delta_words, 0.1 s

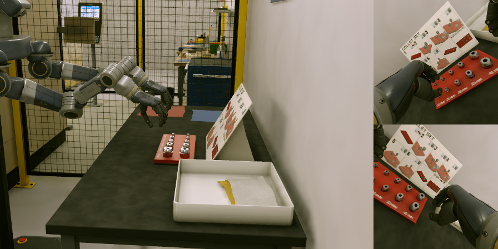R -106 391 1396, 21 98 1, 98 -21 3, 22, tips 15 29 124, 21 65 125, 4 65 125, -13 66 122, -27 68 110. L -97 391 1607, 21 98 -2, -97 21 11, 23, tips 15 -28 124, 21 -65 126, 4 -66 125, -13 -66 122, -28 -68 109. Base. Camera 554, 1 27 96, 100 -2 0

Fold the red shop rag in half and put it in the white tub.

R away 1 tipaway 0t500500500m500500500r500499500l500500500 L away 1 tipaway 0 open 1t500501499i500500500m500500500r500500500l500501501 B484561500
